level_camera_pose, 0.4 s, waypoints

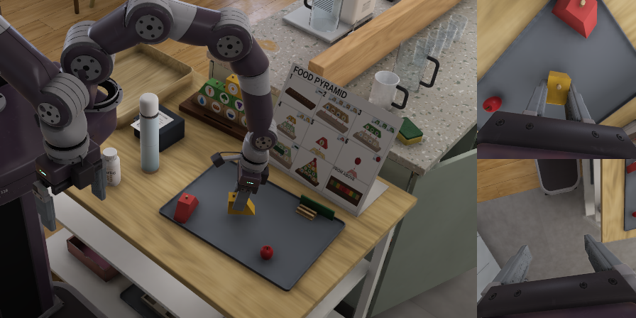R -218 852 819, 0 100 0, 67 0 74, 94. L 89 1216 1218, -17 98 0, 1 0 100, 33. Base. Camera 1284, 5 66 75, 100 -7 0
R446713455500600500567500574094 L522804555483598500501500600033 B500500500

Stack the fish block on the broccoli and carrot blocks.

R445713455500600500567500574094 L518790573484598494462499592027
